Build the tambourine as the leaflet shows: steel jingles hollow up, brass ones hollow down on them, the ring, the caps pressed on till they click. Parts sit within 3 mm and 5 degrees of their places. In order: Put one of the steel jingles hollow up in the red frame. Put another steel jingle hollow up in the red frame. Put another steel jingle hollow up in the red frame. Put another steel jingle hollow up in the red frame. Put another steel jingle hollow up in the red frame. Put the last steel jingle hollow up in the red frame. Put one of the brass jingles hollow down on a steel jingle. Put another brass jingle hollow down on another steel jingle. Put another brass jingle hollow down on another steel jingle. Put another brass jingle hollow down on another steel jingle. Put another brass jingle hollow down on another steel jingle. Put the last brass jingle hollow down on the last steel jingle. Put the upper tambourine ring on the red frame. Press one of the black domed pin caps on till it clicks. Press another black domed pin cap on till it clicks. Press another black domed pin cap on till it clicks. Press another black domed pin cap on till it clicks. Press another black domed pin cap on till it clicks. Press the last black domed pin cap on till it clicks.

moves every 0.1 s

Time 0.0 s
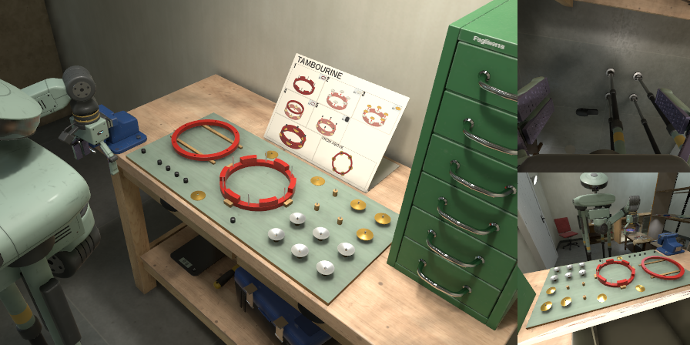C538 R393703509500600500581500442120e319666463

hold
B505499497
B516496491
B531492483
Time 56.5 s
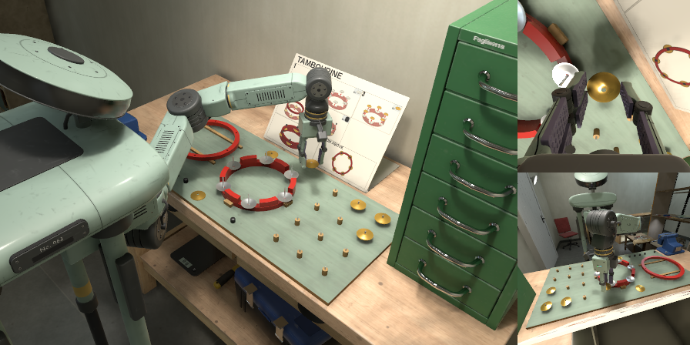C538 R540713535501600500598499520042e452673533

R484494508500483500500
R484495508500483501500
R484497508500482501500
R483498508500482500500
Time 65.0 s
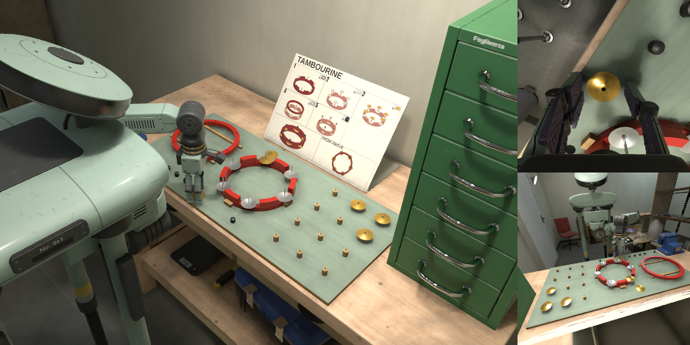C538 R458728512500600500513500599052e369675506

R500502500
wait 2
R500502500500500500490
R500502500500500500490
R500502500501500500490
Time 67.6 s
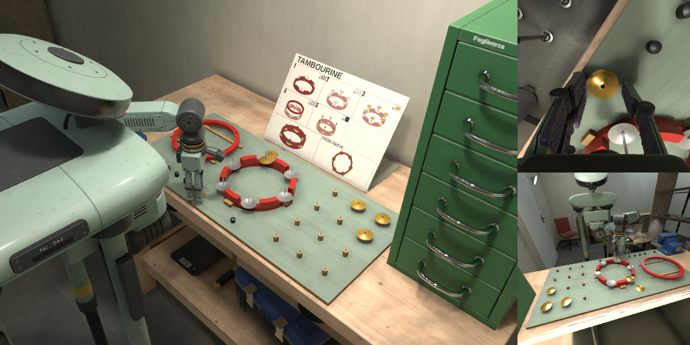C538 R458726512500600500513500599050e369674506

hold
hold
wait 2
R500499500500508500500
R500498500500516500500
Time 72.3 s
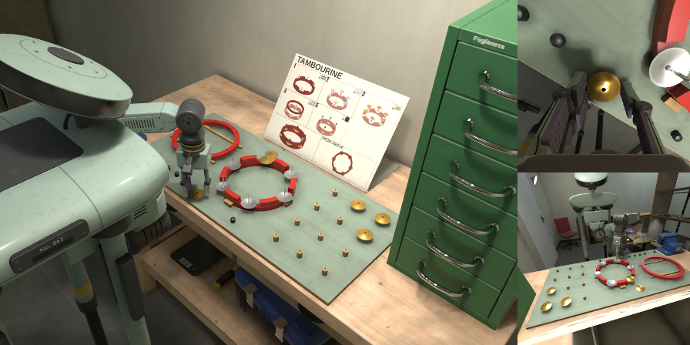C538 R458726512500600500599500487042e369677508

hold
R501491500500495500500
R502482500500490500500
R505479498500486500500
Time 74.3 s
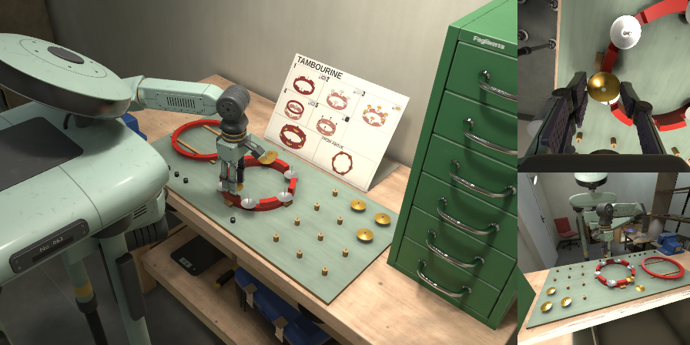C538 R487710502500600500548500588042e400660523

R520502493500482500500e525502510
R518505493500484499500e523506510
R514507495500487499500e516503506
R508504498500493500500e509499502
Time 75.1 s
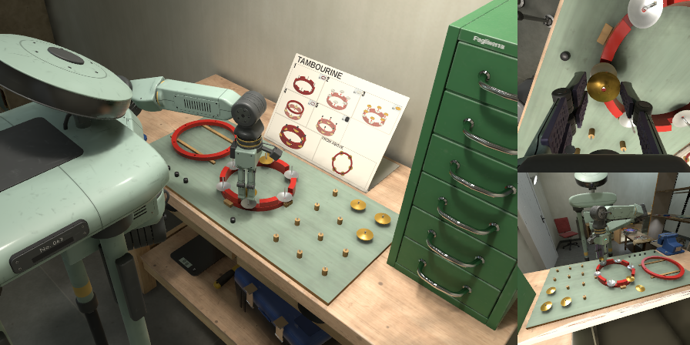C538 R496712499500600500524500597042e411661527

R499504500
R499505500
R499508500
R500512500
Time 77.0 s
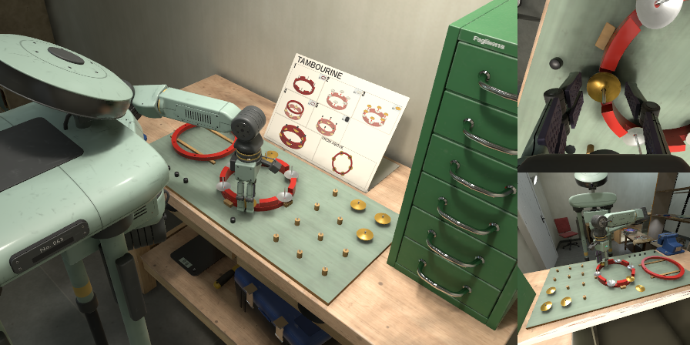C538 R496722499500600500524500597054e410665529

hold
R500494500
R500484500500501500500
R505477500500503500500
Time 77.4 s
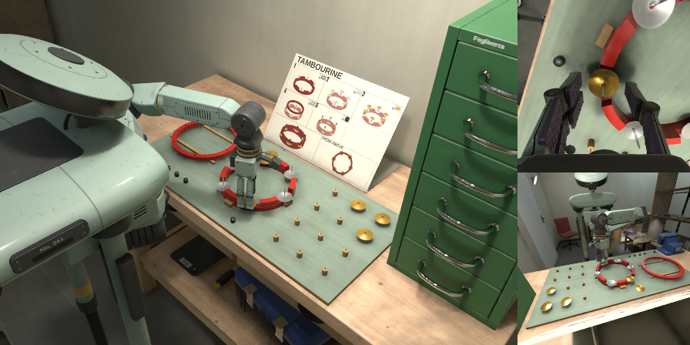C538 R496718499500600500525500597054e410664528

R514474500500507500500
R527478500500511500500
R539487501500514500500
R547494501500516500500
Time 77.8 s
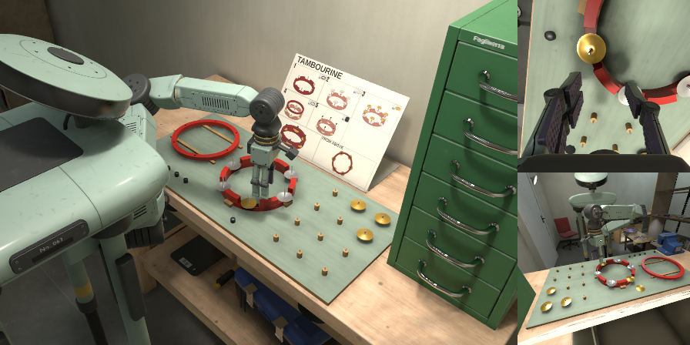C538 R509710499500600500542500591054e422661529

R550498501500518500500
R551500500501519500500
R550501500501519499500
R549501501500519499500
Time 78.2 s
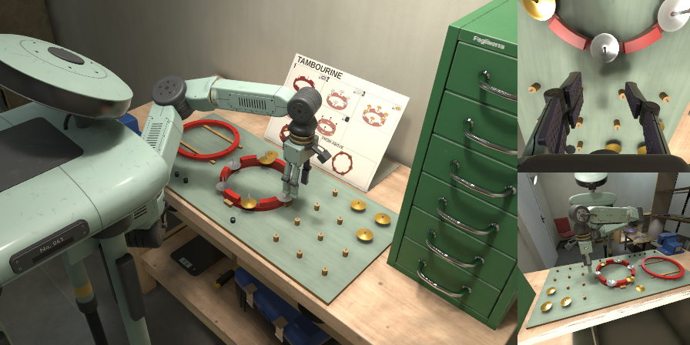C538 R532709500499600500566501575054e445662530

R549501501500519499500
R549501501501518499500
R549500501501518499500
R551502501500519499500
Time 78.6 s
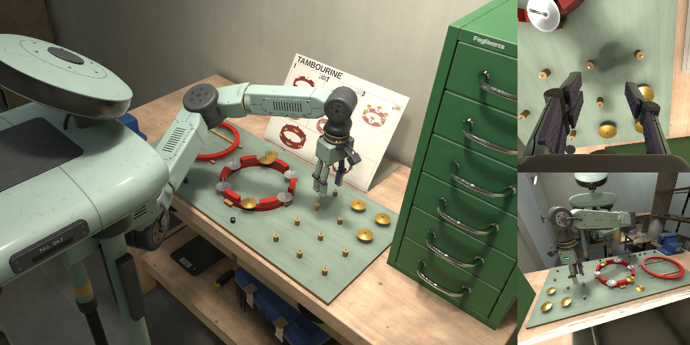C538 R553709501499600500584501554054e466666526

R551505501500518499500
R544511501501516499500
R535518501501513498500
R523523501501510498500
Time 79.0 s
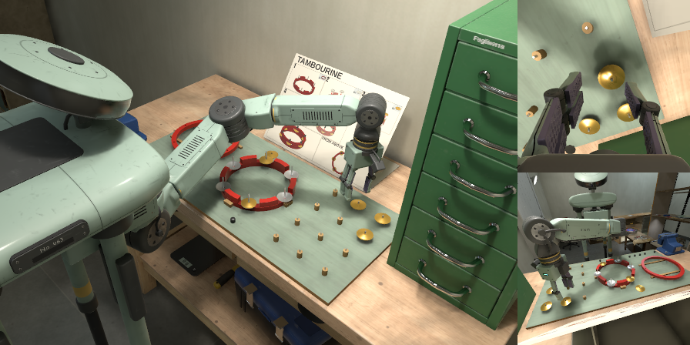C538 R571715501499600499594501533054e483670518

R512527501501507499500
R504524501500504499500
R501518501500502499500
R500510500
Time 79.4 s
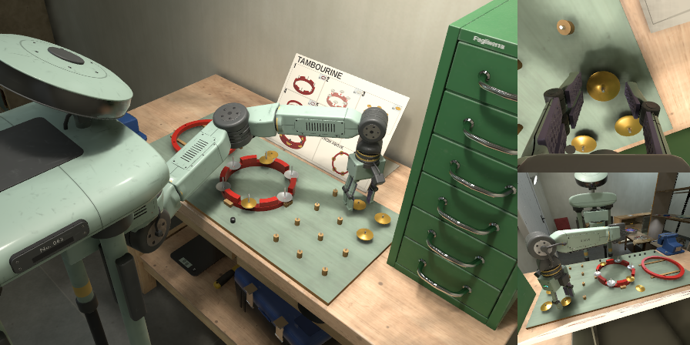C538 R573724501500600500596500528054e485675519

R500504500
hold
hold
R500500500500500500486
hold
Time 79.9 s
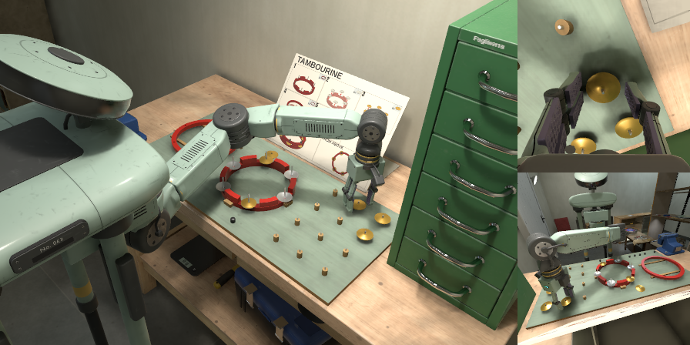C538 R573725501500600500596500528054e485676519

hold
hold
hold
hold
R500498500
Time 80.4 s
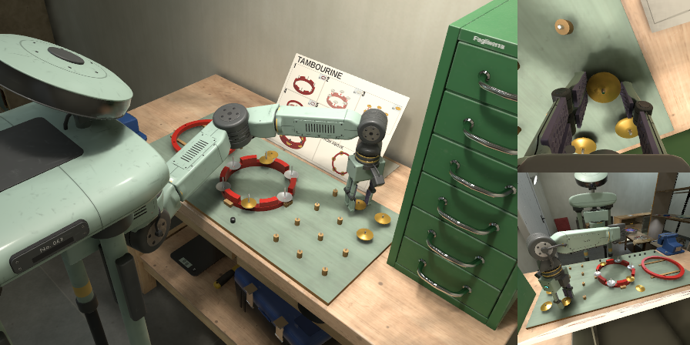C538 R573725501500600500596500528043e485676519

R500492500
R499484501
R495478503
R490476507
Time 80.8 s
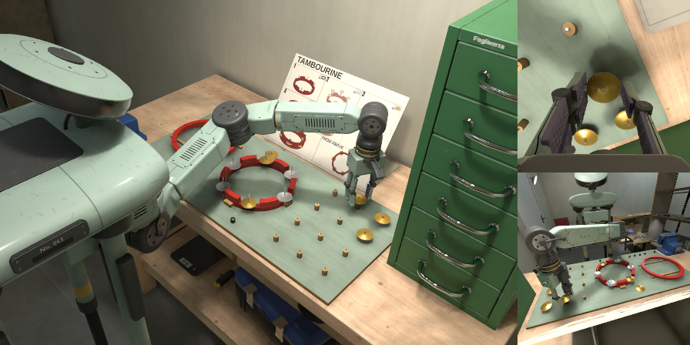C538 R572719502500600500596500528043e484673518

R482478512
R475483517
R468491522
R463496526
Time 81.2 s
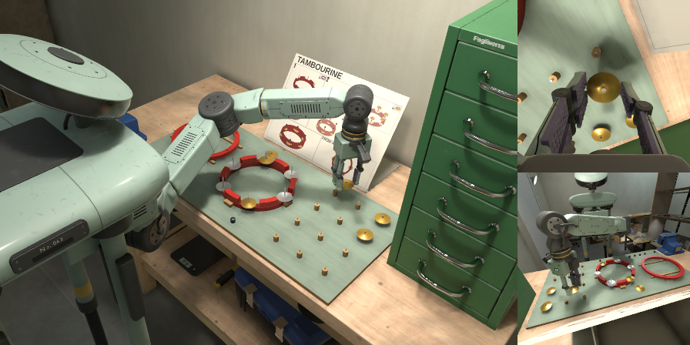C538 R561711509501600500596499528043e474669523

R460498528
R460499527
R459501528
R461501527
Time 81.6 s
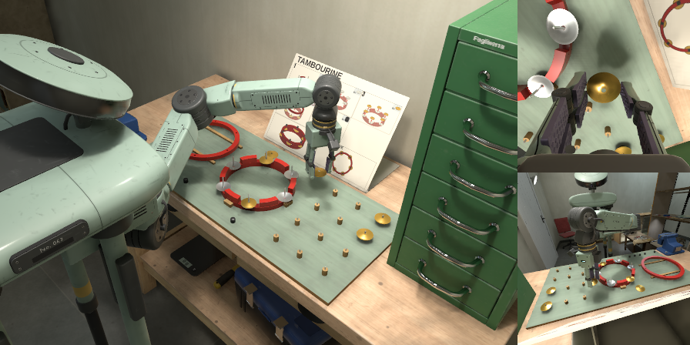C538 R543711521501600500596499528043e455670531

R463501526
R465502525
R475504518
R485507510
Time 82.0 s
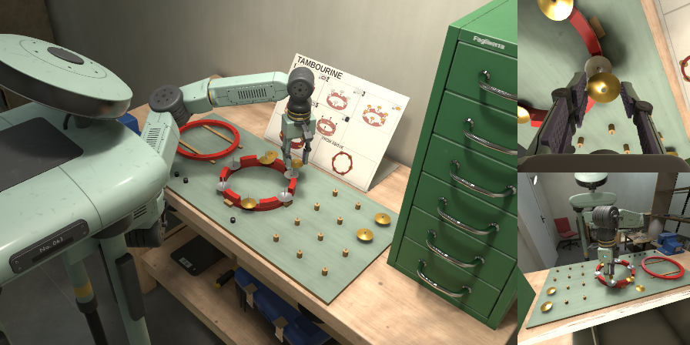C538 R529712531501600500596499528043e440671534

R494505504
R498502501
hold
hold
R500501500
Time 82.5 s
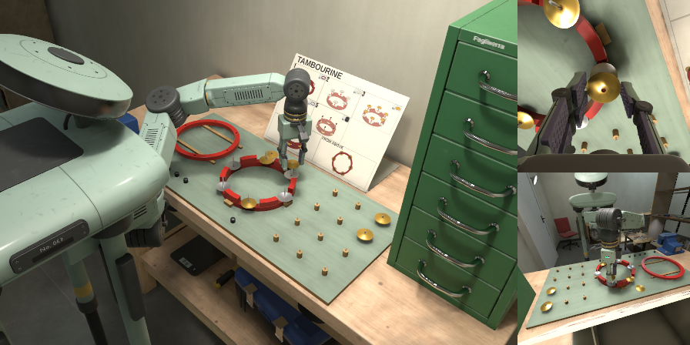C538 R527713532500600500596500528043e438672534

R500503500
R500506500
R500508500
R500511501
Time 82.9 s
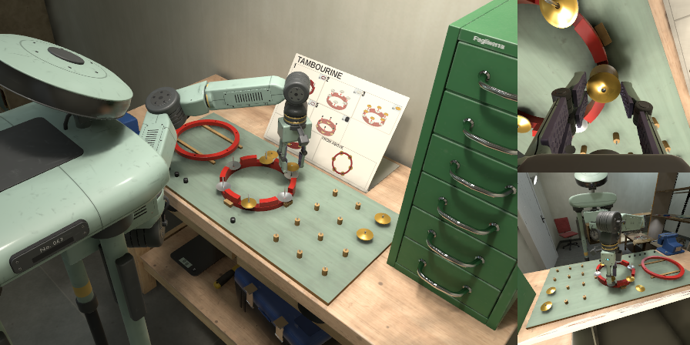C538 R527716532500600500596500528043e438673535

R500514501
R500514500
R500512499
R500508500
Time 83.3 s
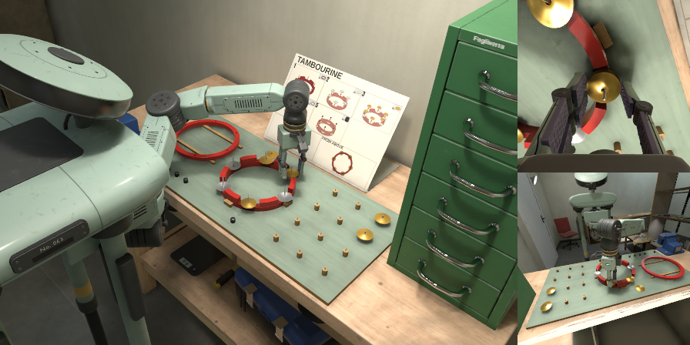C538 R527722532500600500596500528043e438676535

R500504501
R500502500
hold
hold
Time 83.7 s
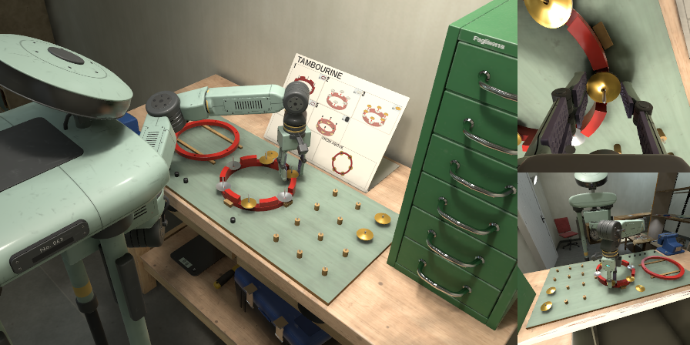C538 R527723532500600500596500528043e438677535

hold
R500500500500500500511
hold
hold
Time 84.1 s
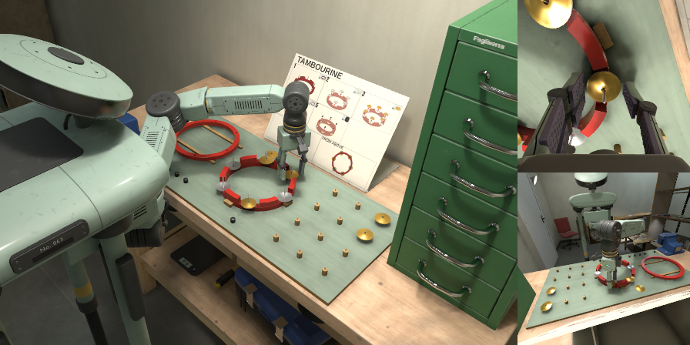C538 R527723532500600500596500528053e438677535

hold
hold
hold
R500494500
R501484500500501500500
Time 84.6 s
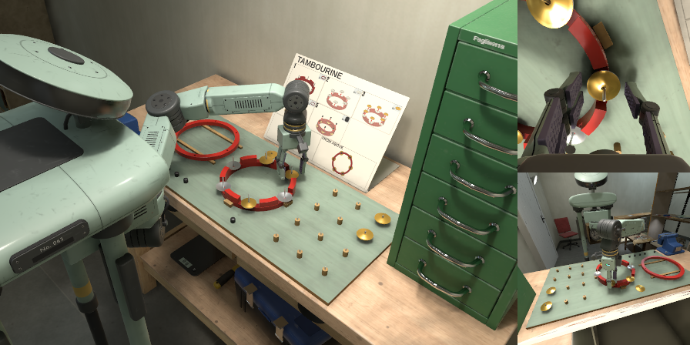C538 R527721532500600500596500528054e438676535

R504477497500504500500
R510475492500507500500
R520478485500510500500
R530486478500514500500
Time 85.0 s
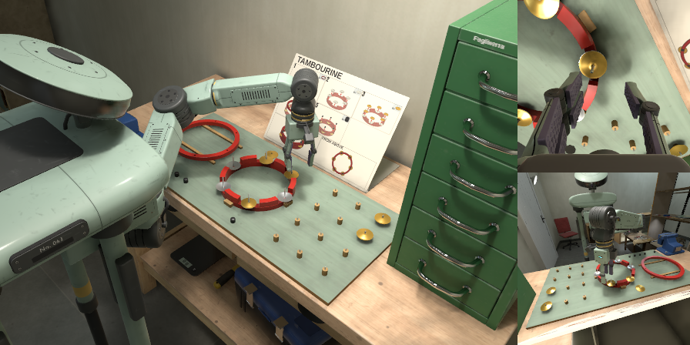C538 R533711527500600500599500516054e444672534

R536493473500517500500
R539498470501518500500
R539500470501518500500
R538500471500518500500
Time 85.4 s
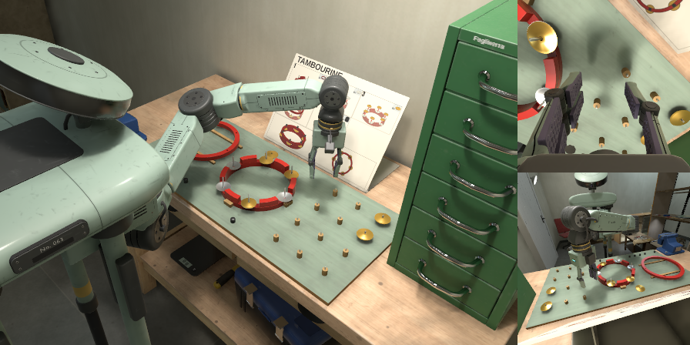C538 R550710515499600500599501488054e462671529

R538500471500519499500
R538500471500519499500
R538500472500518499500
R538500471500518499500
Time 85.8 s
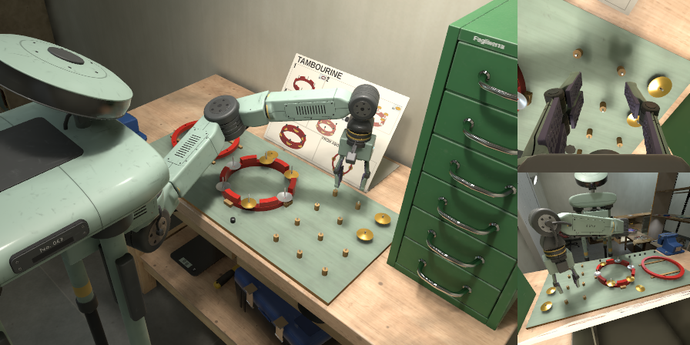C538 R568709502500600500592500460054e480671521

R539502470500519499500
R538505471500517499500
R534511475500515499500
R528518479501514499500
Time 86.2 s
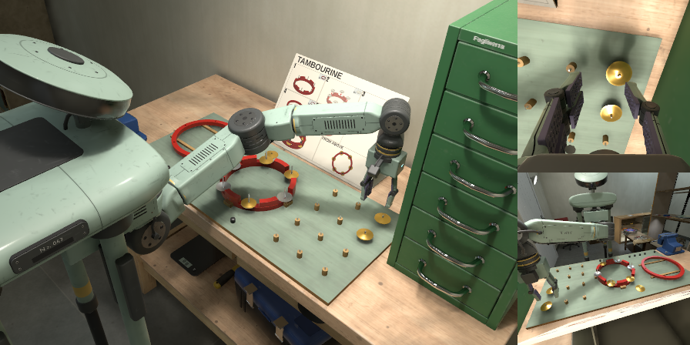C538 R583713490500600499579500438054e496673508

R518523487501510499500
R509525494500507499500
R503524498500505500500
R501517500
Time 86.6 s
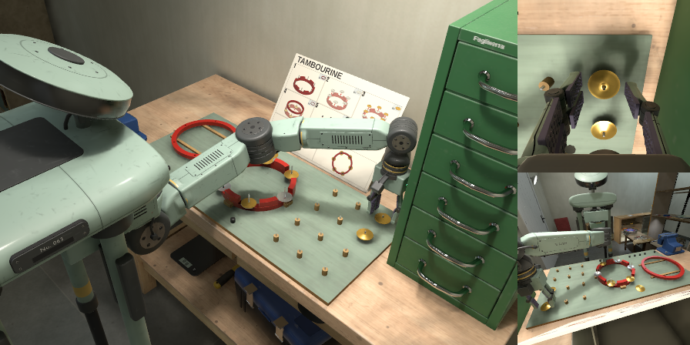C538 R587723488499600500572500431054e500678505

R500510500
R500504500
hold
hold
R500500500500500499486
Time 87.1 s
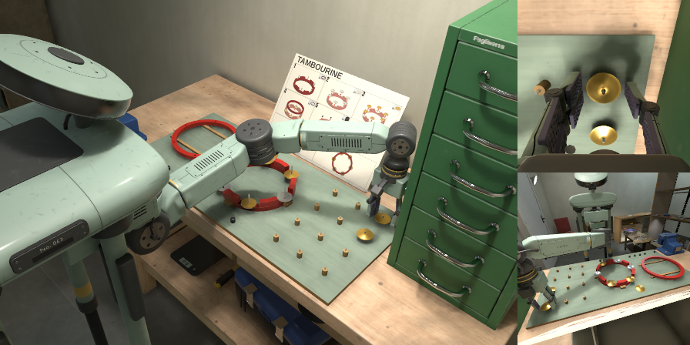C538 R587725488500600500572500431054e500679506

hold
hold
hold
hold
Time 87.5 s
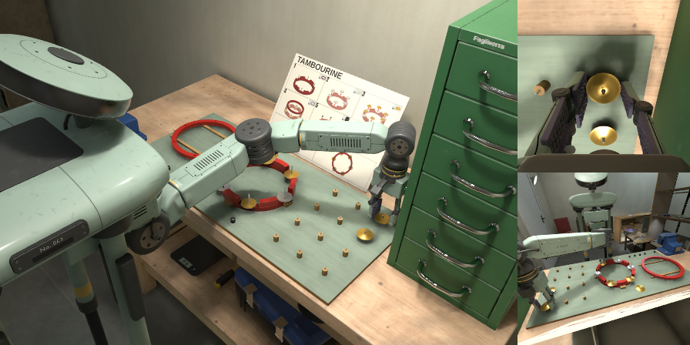C538 R587725488501600500572500431043e500679506

hold
R500498500
R500491500
R499483501
R494478502
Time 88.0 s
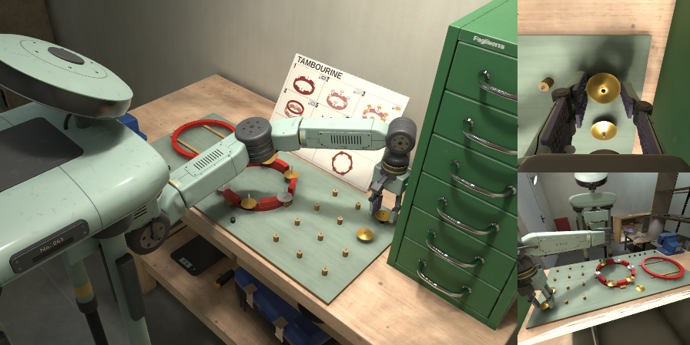C538 R587721488501600500572500431043e500677506

R487475504
R477478507
R469485509
R461491512
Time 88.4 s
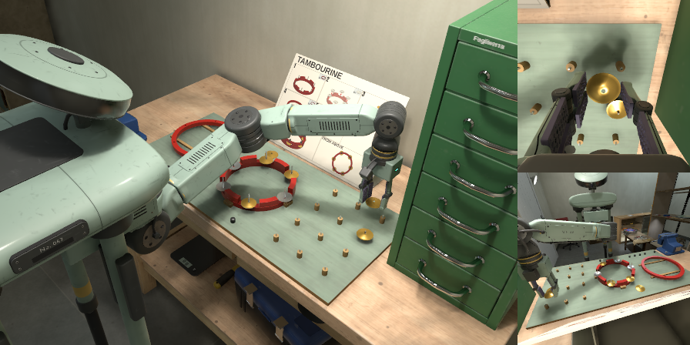C538 R578712490501600501572499431043e492673512

R454496514
R451498515
R451500515
R452500515e455491521
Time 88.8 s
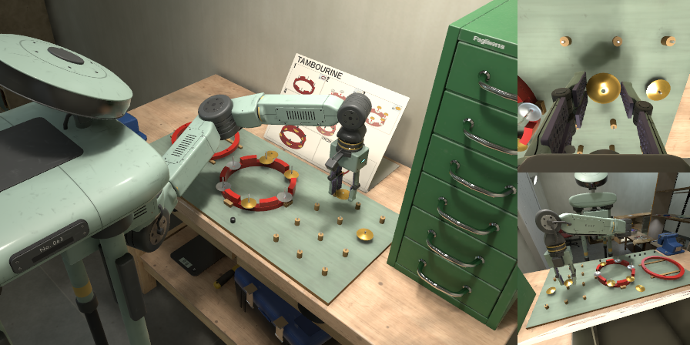C538 R557711496502600501572499431043e473672525

R451500515e451489518
R451500514e453496516
R451501515
R453501515
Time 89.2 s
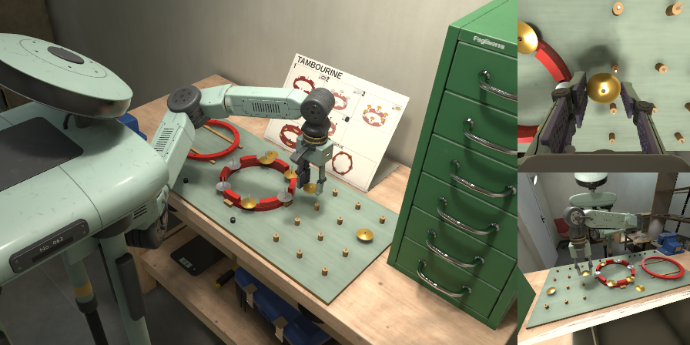C538 R536711502502600501572499431043e452670532

R457502513
R469505509
R482507506
R492506503
